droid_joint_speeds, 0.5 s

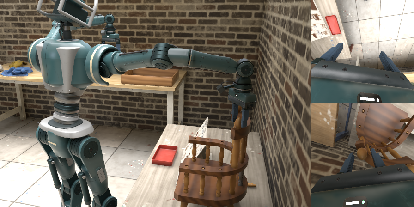R joints 20 106 -56 39 -53 82 152, 152 -806 535, -1 0 -100, 59 81 0, 50. L joints 118 32 -101 82 113 -97 49, 500 165 667, 0 0 -100, 0 100 0, 110. Torso joints 490. Base. Camera -906 -1137 965, 78 53 -32, 56 -83 0

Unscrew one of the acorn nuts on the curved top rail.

[0.01, -0.03, -0.04, 0.00, 0.02, -0.04, 0.00, 0.89, 0.00, 0.00, 0.00, 0.00, 0.00, 0.00, 0.00, 0.00, 0.000, 0.000, 0.000, 0.000]
